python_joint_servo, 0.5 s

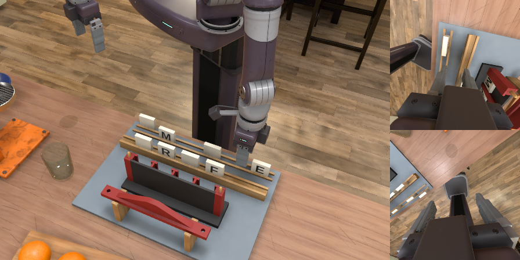R joints -29 18 10 119 0 33 29, 349 -28 258, 0 0 -100, 0 -100 0, 94. L joints 61 26 40 101 2 13 52, 221 470 111, 1 -1 -100, 91 42 0, 38. Torso joints 906. Base. Camera 738 855 892, -45 -50 -74, -76 66 1
right.servo_j([-0.504, 0.310, 0.176, 2.080, 0.002, 0.577, 0.502])
right.gripper.move(0.094)
left.servo_j([1.060, 0.454, 0.692, 1.770, 0.040, 0.227, 0.909])
left.gripper.move(0.038)
torso.move(0.906)
base.move(0.000, 0.000, 0.000)

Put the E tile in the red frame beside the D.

right.servo_j([-0.503, 0.309, 0.176, 2.082, 0.001, 0.575, 0.502])
left.servo_j([1.225, 0.537, 0.718, 1.717, -0.009, 0.168, 0.792])
